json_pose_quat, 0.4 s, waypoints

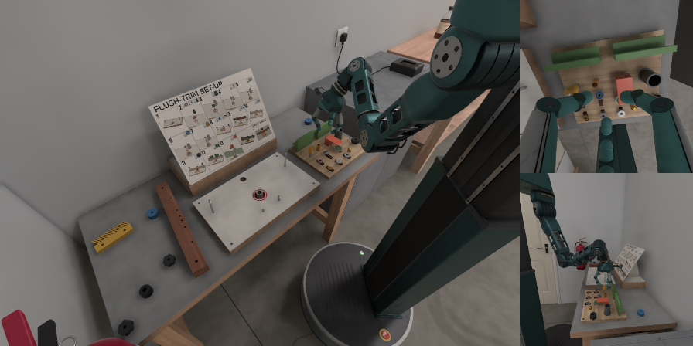R 184 -410 117, 0 1 -100, -100 -3 0, 48, tips 0 -32 152, 28 16 152, -28 16 152. Base. Camera 417 411 709, 5 -69 -72, -100 -3 -5
{"arm": {"position": [0.184, -0.410, 0.117], "rotation": [0.003, -0.719, 0.695, 0.001], "gripper": 0.048, "thumb": [0.000, -0.032, 0.152], "index": [0.028, 0.016, 0.152], "middle": [-0.028, 0.016, 0.152]}, "base": [0.000, 0.000, 0.000]}

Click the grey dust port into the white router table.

{"arm": {"position": [0.107, -0.484, 0.075], "rotation": [0.000, -0.695, 0.719, 0.001]}}
